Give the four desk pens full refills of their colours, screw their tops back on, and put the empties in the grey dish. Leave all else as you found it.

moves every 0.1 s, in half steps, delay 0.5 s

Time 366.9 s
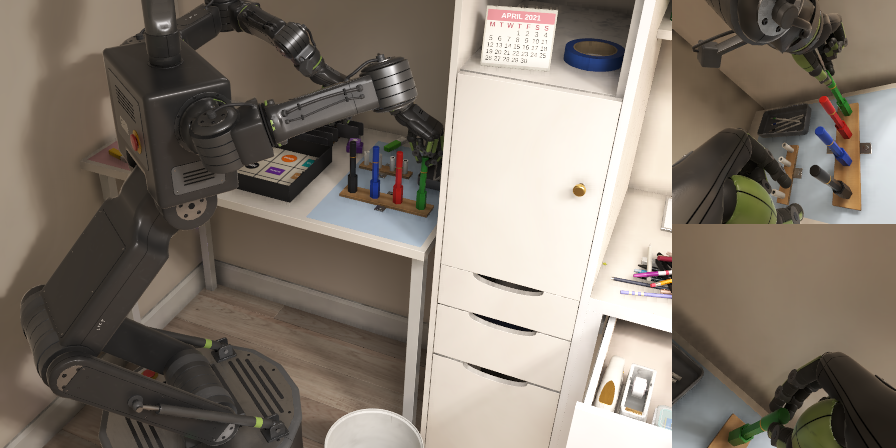C533 R550712652500600500586500449007t515536623i524558624m507558624r490540561l479540554e522640592 L501700677500600500401500483008t515470625i515436626m506457574r490460566l478460559e430653734

R500500496500574500500e462530559
R498500496500542500500r499501499l500501499
R500496498
hold
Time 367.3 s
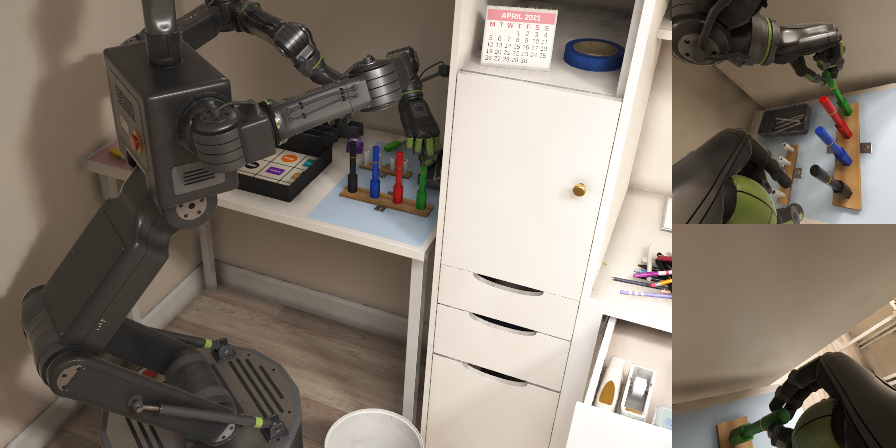C533 R550712652500600500518500402007t515536623i524558624m506558625r490541558l479540552e516650609 L501700677500600500401500483008t515470625i515436626m506457574r490460566l478460559e430652734

Rr500501499
hold
hold
R499496494
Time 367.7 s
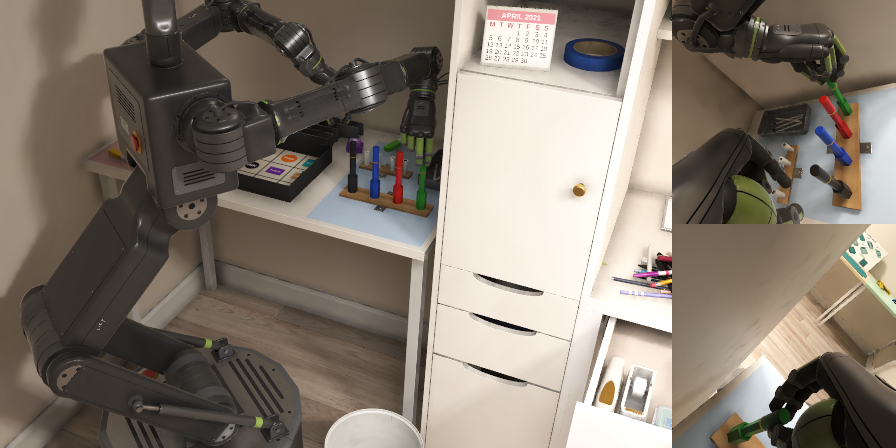C533 R550713652499600500483500401006t515536623i524558624m506557625r490542556l478542551e511654616 L501700677500600500401500484008t515470625i515436626m506457574r490460566l478460559e430653734

hold
hold
hold
R498498496500492498500t501510497i499496499m500495498
